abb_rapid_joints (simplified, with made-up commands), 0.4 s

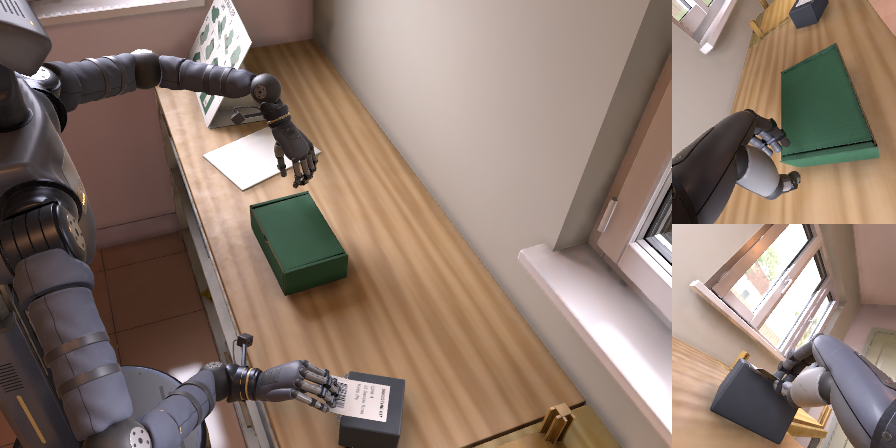R joints 11 64 -64 107 -61 -88 124, 477 -427 900, 76 -46 -46, 40 -23 89, 0, tips 16 44 124, 22 55 125, 5 55 125, -13 53 122, -27 53 109. L joints 67 41 -71 83 91 -60 -33, 591 145 947, -1 1 -100, -39 92 1, 35, tips 15 -22 125, 21 -72 125, 4 -72 125, -12 -72 122, -28 -74 109. Torso joints 737. Base. Camera 209 -1020 1945, 29 67 -69, 93 -37 4
T_ROB_R: MoveAbsJ [11.3,63.8,-64.4,107.3,-61.1,-87.9,123.7], v10, fine, tool0;
T_ROB_R: g_MoveTo 0.0;
T_ROB_R: Set_thumb [15.5,44.0,123.5];
T_ROB_R: Set_index [21.8,54.8,124.5];
T_ROB_R: Set_middle [4.6,55.0,125.2];
T_ROB_R: Set_ring [-12.6,53.5,121.8];
T_ROB_R: Set_little [-27.4,52.7,109.5];
T_ROB_L: MoveAbsJ [67.1,40.8,-70.9,83.3,91.2,-60.0,-32.7], v10, fine, tool0;
T_ROB_L: g_MoveTo 35.3;
T_ROB_L: Set_thumb [14.9,-21.7,124.6];
T_ROB_L: Set_index [20.8,-71.9,125.2];
T_ROB_L: Set_middle [3.9,-72.1,125.3];
T_ROB_L: Set_ring [-12.0,-72.0,121.5];
T_ROB_L: Set_little [-27.6,-74.4,109.0];
Set_torso [737.1];
Set_base [0.0,0.0,0.0];

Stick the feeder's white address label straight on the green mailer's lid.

T_ROB_R: MoveAbsJ [10.8,66.8,-63.1,112.6,-61.0,-89.7,121.6], v80, fine, tool0;
T_ROB_R: Set_thumb [18.4,69.2,111.3];
T_ROB_R: Set_index [20.0,40.6,118.4];
T_ROB_R: Set_middle [4.9,46.2,121.3];
T_ROB_R: Set_ring [-11.7,47.9,119.3];
T_ROB_R: Set_little [-27.4,53.0,109.4];
T_ROB_L: g_MoveTo 35.0;
T_ROB_L: Set_thumb [14.8,-22.2,124.7];
T_ROB_L: Set_index [20.8,-71.3,125.3];
T_ROB_L: Set_middle [3.9,-71.7,125.0];
T_ROB_L: Set_ring [-12.0,-72.0,121.6];
T_ROB_L: Set_little [-27.7,-74.9,109.0];
